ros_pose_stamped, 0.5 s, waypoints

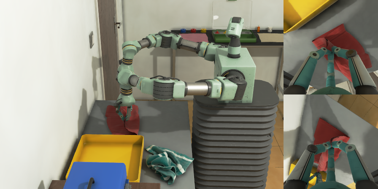R 634 -125 959, 19 0 -98, -98 2 -19, 2, tips 0 -6 146, 8 6 146, -9 7 146. L 590 151 901, 7 0 -100, 100 2 7, 0, tips 0 10 147, 3 -4 147, -7 -4 146. Base. Camera 342 1838 1891, 8 -89 -45, -100 -8 -2
right_pose: {position: {x: 0.6342, y: -0.1253, z: 0.9591}, orientation: {x: -0.698, y: 0.710, z: -0.067, w: 0.069}}
right_gripper: {position: 0.0019}
right_thumb: {thumb_x: 0.0000, thumb_y: -0.0056, thumb_z: 0.1457}
right_index: {index_x: 0.0081, index_y: 0.0061, index_z: 0.1458}
right_middle: {middle_x: -0.0089, middle_y: 0.0067, middle_z: 0.1463}
left_pose: {position: {x: 0.5896, y: 0.1506, z: 0.9006}, orientation: {x: 0.700, y: 0.713, z: 0.026, w: 0.025}}
left_gripper: {position: 0.0000}
left_thumb: {thumb_x: 0.0000, thumb_y: 0.0104, thumb_z: 0.1466}
left_index: {index_x: 0.0029, index_y: -0.0042, index_z: 0.1468}
left_middle: {middle_x: -0.0069, middle_y: -0.0037, middle_z: 0.1464}
base: {forward: 0.0000, left: 0.0000, turn_left: 0.000}

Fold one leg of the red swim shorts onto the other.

right_pose: {position: {x: 0.6880, y: -0.1252, z: 0.9162}, orientation: {x: -0.696, y: 0.707, z: -0.090, w: 0.091}}
right_gripper: {position: 0.0357}
right_thumb: {thumb_x: 0.0000, thumb_y: 0.0219, thumb_z: 0.1260}
right_index: {index_x: -0.0246, index_y: -0.0142, index_z: 0.1159}
right_middle: {middle_x: 0.0239, middle_y: -0.0137, middle_z: 0.1156}
left_pose: {position: {x: 0.6217, y: 0.1502, z: 0.8753}, orientation: {x: 0.692, y: 0.721, z: 0.027, w: 0.026}}
left_gripper: {position: 0.0398}
left_thumb: {thumb_x: 0.0000, thumb_y: -0.0185, thumb_z: 0.1266}
left_index: {index_x: -0.0309, index_y: 0.0179, index_z: 0.1124}
left_middle: {middle_x: 0.0259, middle_y: 0.0150, middle_z: 0.1148}
base: {forward: 0.0002, left: 0.0000, turn_left: 0.000}
